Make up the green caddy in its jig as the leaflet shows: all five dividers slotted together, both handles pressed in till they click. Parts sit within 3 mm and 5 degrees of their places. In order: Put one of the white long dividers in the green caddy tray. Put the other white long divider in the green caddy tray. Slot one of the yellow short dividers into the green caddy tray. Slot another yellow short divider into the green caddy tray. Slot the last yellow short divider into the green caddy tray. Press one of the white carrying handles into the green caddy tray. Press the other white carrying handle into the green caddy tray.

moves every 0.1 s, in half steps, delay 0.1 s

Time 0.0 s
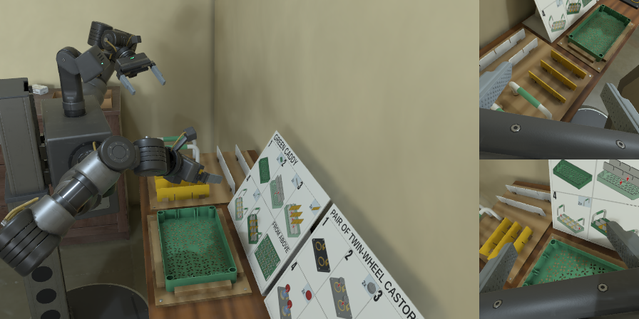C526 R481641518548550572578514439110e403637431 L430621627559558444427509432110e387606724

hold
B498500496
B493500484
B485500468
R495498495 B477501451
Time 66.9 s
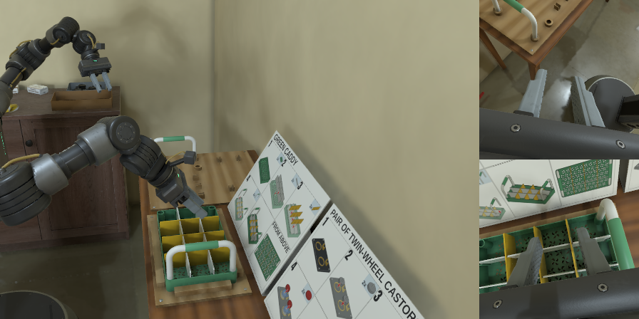C526 R481660504563576517522504403044e398618450 L378640676545570444422500438031e291622721

R474508619507500504500e531470557
R474508619507498504500e532468564
R472506621505498503500e533468570
R472506621505498503500e534472574
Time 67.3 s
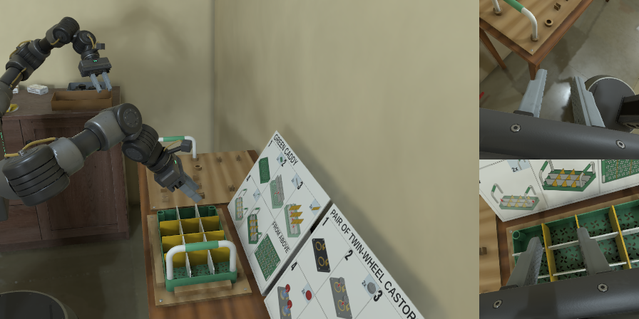C526 R477661526561576521522509403044e404613462 L378640676545570444422500438031e291622721

R472508621505500503500e533474580
R474508619507500504500e530476584
R474508621507500504500e529478588
R474508619507498504500e527480591
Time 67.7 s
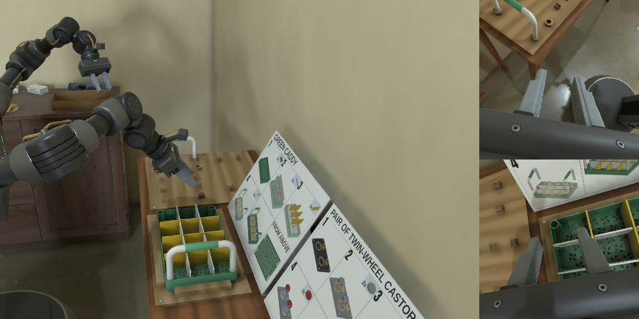C526 R471663549560577524522513403044e410608478 L378640676545570444422500438031e291622721

R472508621506498501500
R472506619506500501500
R472506619505500503500
R474506619507500504500
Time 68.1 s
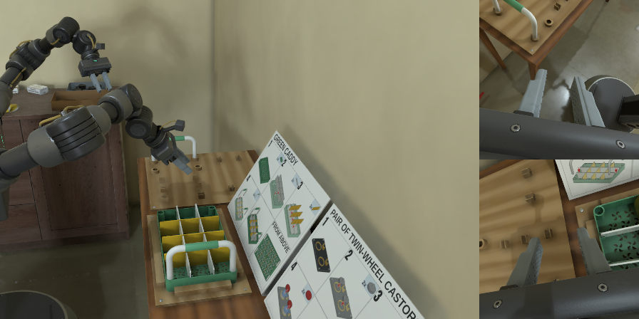C526 R466664572559576527522517404044e414605497 L378640676545570444422500438031e291622721

R474508621507498504500
R474508619508500502500e499496604
R472508619506500501500e495496605
R472506619506500501500e491500606
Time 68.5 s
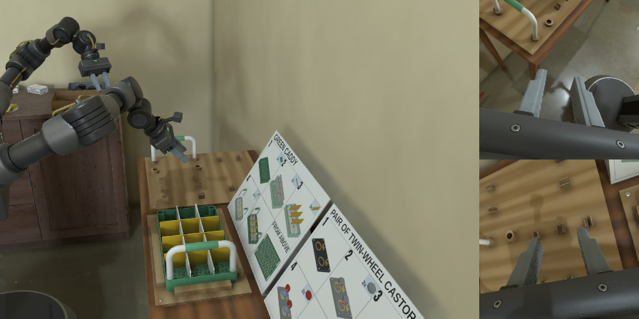C526 R461666595557577530521522405044e415605517 L378640676545570444422500438031e291622721

R472504621507498504500e489506606
R474508621507500504500
R474508621508500502500
R472508621506500501500
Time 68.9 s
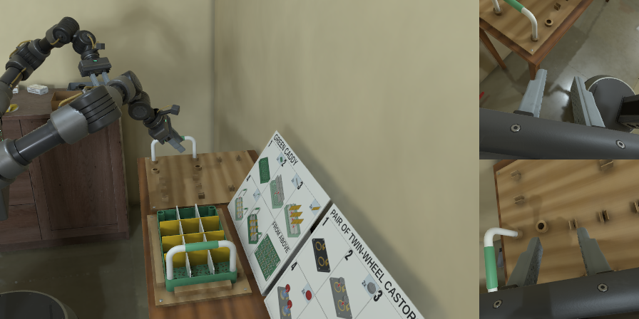C526 R456667617555576533521526406044e412606537 L378640676545570444422500438031e291622721

R472506619506498501500
R473506615505498503500
R477506605508500502500
R481504584506500501500
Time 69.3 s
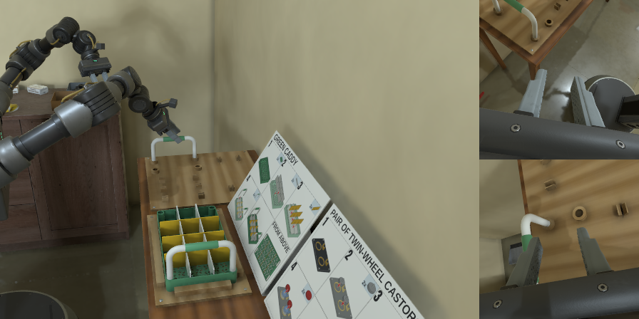C526 R451669640554576536521530407044e405611557 L378640676545570444422500438031e291622721

R488502561
R494500529502500500500
hold
hold
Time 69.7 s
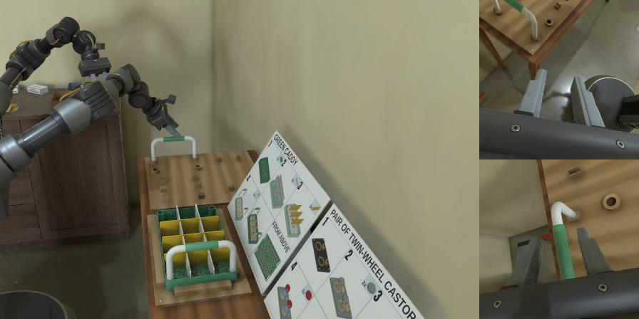C526 R449669650553576538521532407044e401613564 L378640676545570444422500438031e291622721

hold
R500500500
R499508504
R498520508
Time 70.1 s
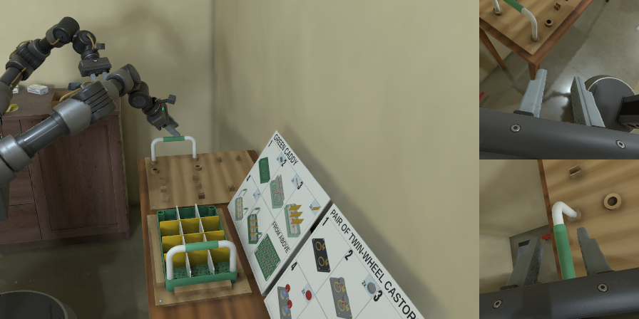C526 R449669650553576538521532408044e401613564 L378640676545570444422500438031e291622721

R496536511
R495550515
R497554516
R497548514
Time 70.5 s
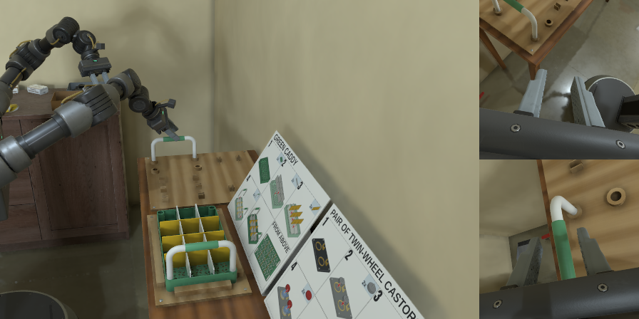C526 R448678653553576538521532408044e402618567 L378640676545570444422500438031e291622721

R498532510
R497516505
hold
hold
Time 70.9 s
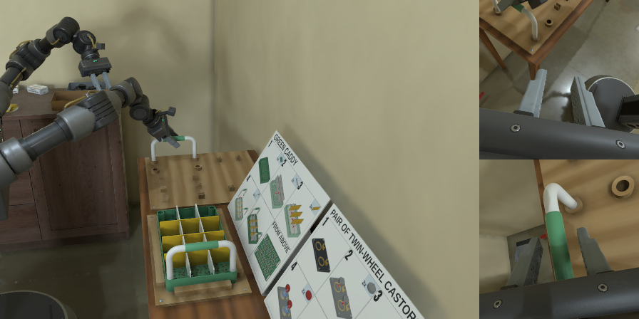C526 R448682654553576538521532408044e402621568 L378640676545570444422500438031e291622721

hold
R502500498500500500460
R500500500500500500460
R500500500500500500460
R500500500500500500469
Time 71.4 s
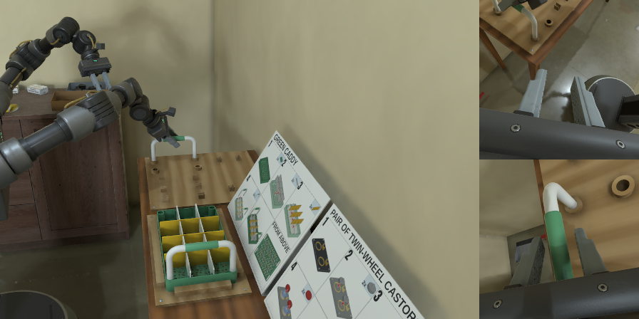C526 R448682654553576538521532408024e402621568 L378640676545570444422500438031e291622721

hold
hold
R500496500
R500482500
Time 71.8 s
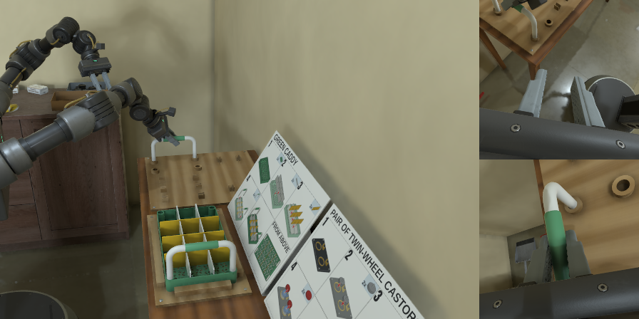C526 R448682654553576538521532408018e402621568 L378640676545570444422500438031e291622721

R498462500e488474498
R499436496e483458494
R500418488
R508420461
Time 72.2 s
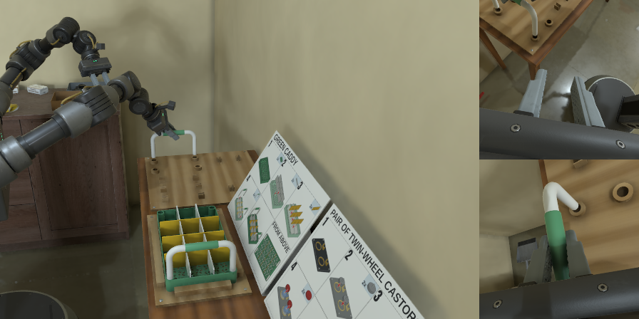C526 R448672654553575538521532408018e399615567 L378640676545570444422500438031e291622721

R516438432
R524466403
R525486387
R526500379
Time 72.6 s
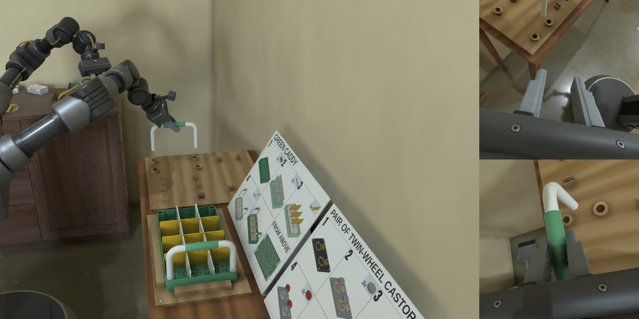C526 R452664635554575538521532408018e406607551 L378640676545570444422500438031e291622721

R524502382
R524502382e536492381
R526502383e528492381
R526502381e522496382
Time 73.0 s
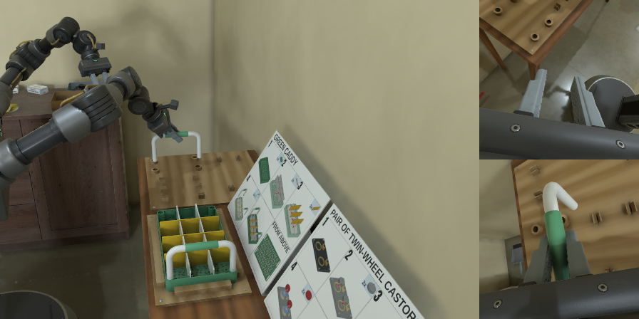C526 R457664613554575538521532408018e414606529 L378640676545569444422500438031e291622721

R526502381e516504381
R526502381e510508382
R526502383500500500500e505512383
R524500382e499514384
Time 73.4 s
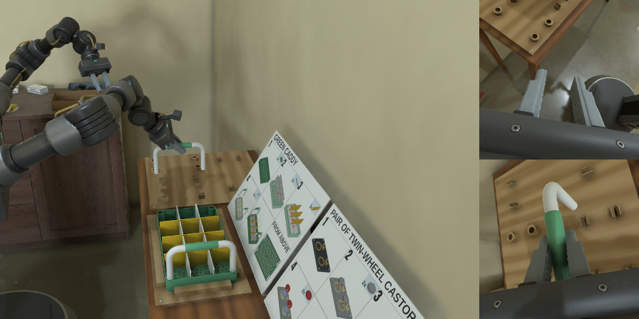C526 R461664593554575539521532408017e416607507 L378640676545570444422500438031e291622721

R524502382e494516387
R526502383e488520389
R526502383e483522393
R523500386e478524398
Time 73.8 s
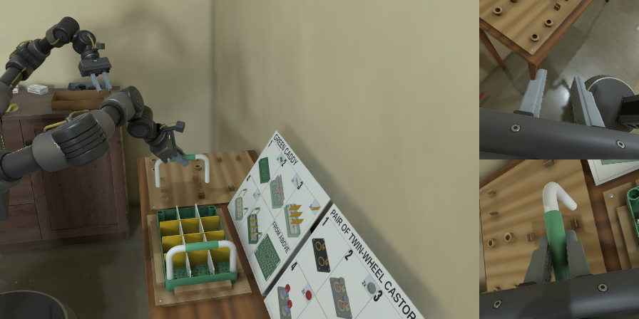C526 R466665568554575539521532408018e414611485 L378640676545570444422500438031e291622721

R521500394e475524409
R517500418e479520431
R514500442e485514454
R508500471
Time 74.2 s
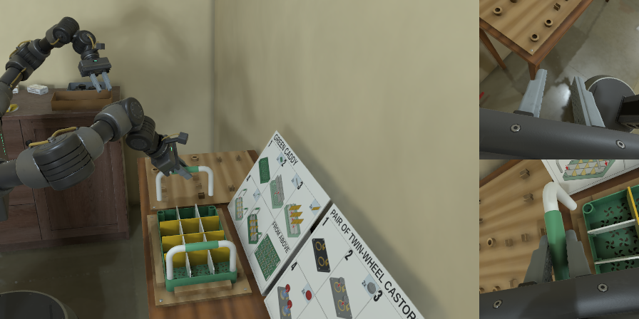C526 R469665554553575539521532408018e410615471 L378640676545570444422500438031e291622721

hold
hold
hold
hold
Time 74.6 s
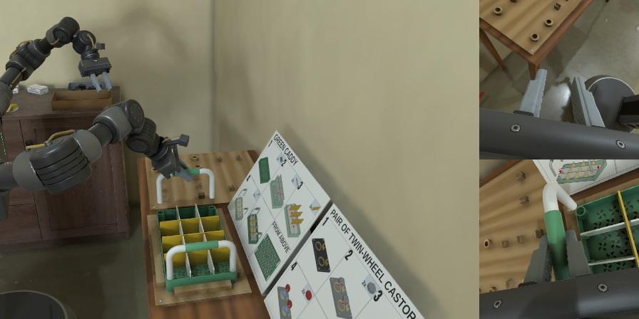C526 R470665553554575538521532408018e410615470 L378640676545570444422500438031e291622721

R500514500498500500500
R500530500496500499500
R502542500
R502542498496500499500
R500538498
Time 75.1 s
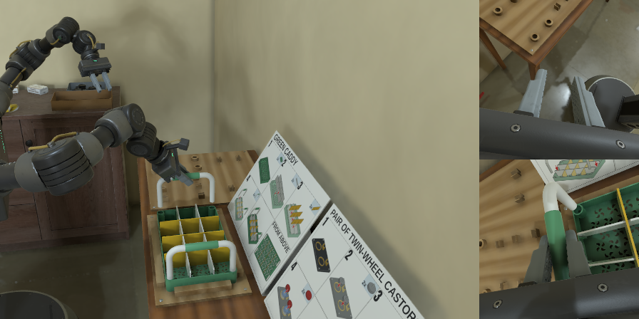C526 R470670553554576537521530407018e411618470 L378640676545570444422500438031e291622721

R498530500
R498526500
R500522500
R500520500
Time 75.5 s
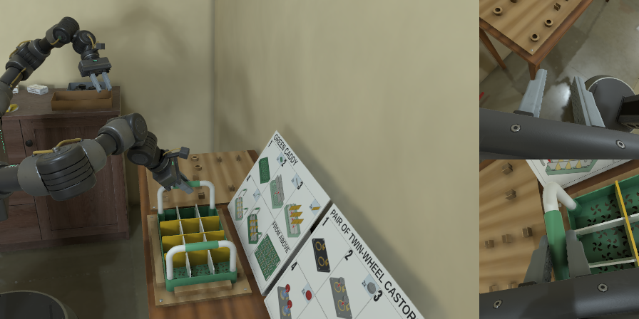C526 R470676553554576536521529407018e412620470 L378640676545570444422500438031e291622721

R500522500
R502524500
R502522498
R500514498
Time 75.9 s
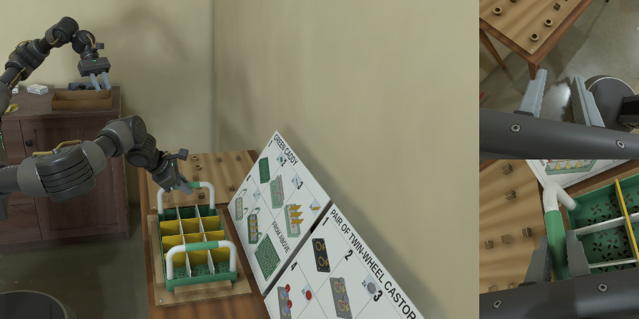C526 R470676553555575536521530407017e412621470 L378640676545569444422500438031e291622721

R500506500
R500504500
hold
hold
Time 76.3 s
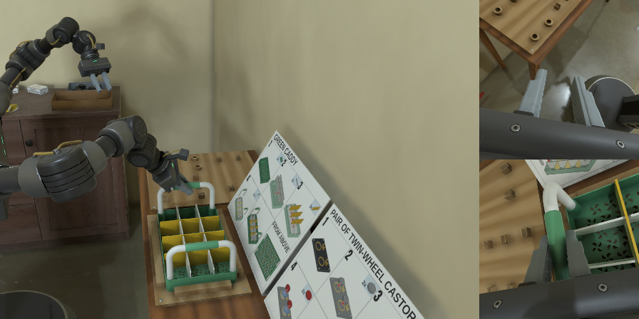C526 R470676553555576536521529407017e412621470 L378640676545570444422500438031e291622721

hold
R500502500500498502527
hold
R500498500
R500494500
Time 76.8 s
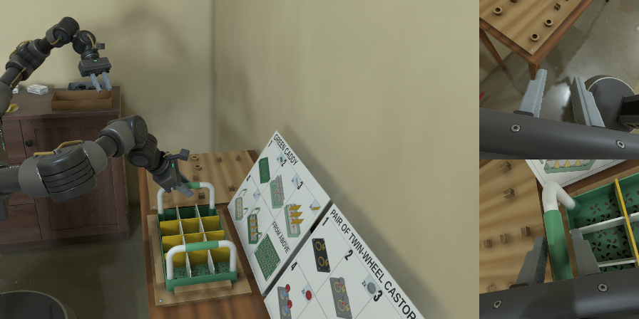C526 R470677553554576536522529407044e412621470 L378640676545570444422500438031e291622721

R501482496
R502468490
R503444484e484470491
R500426478
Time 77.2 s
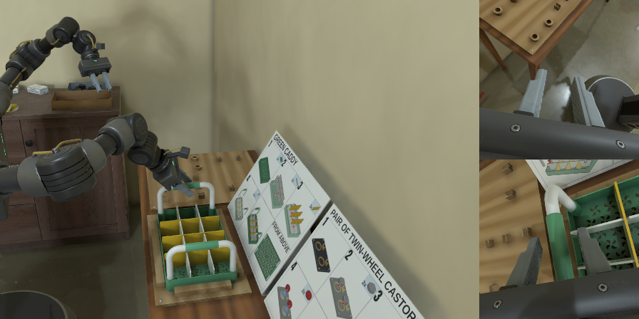C526 R470673552554576536522529407044e411618469 L378640676545570444422500438031e291622721

R489412471
R478408469
R467412469
R461420472e466462479
